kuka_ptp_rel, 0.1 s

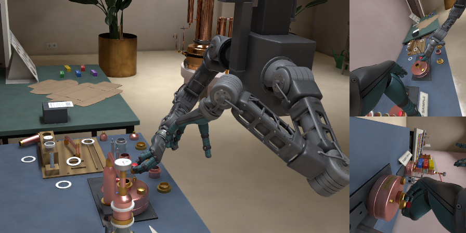R joints 14 36 -59 121 -12 -39 -22, 463 -17 124, 86 -7 -50, 9 100 2, 18, tips 16 32 124, 23 64 125, 7 65 125, -10 43 56. L joints 4 57 16 131 89 -91 -18, 390 299 332, 0 0 -100, -58 82 0, 96, tips 15 12 123, 21 -106 124, 4 -106 125, -13 -107 122. Torso joints 347. Base. Camera 839 1360 851, -33 -88 -35, -94 33 5

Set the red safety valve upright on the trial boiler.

R: PTP_REL {A1 -0.20, A2 -0.06, A3 0.00, A4 -0.16, A5 -0.26, A6 0.18, A7 0.07}
R: GRIP(3.1)
